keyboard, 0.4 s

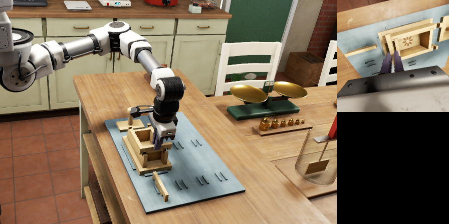R 37 634 883, -7 98 19, -38 -20 90, 9. Base. Camera 748, 6 50 86, 99 -12 0

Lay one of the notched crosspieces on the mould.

> f7 s2 x9
